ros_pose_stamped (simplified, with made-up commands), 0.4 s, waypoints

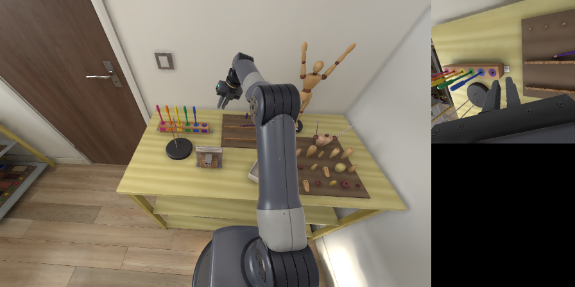R 679 177 170, 4 35 -93, 20 -92 -34, 13. Base. Head 4 50. Camera 19 159 662, 64 4 -77, 7 -100 0
pose: {position: {x: 0.6790, y: 0.1770, z: 0.1698}, orientation: {x: -0.979, y: -0.096, z: -0.039, w: 0.177}}
gripper: {position: 0.0128}
base: {forward: 0.0000, left: 0.0000, turn_left: 0.000}
head: {pan: 0.070, tilt: 0.871}

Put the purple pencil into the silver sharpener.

pose: {position: {x: 0.6970, y: 0.0996, z: 0.1333}, orientation: {x: -0.932, y: 0.326, z: 0.074, w: 0.143}}
base: {forward: 0.0000, left: 0.0001, turn_left: 0.000}
head: {pan: 0.070, tilt: 0.868}
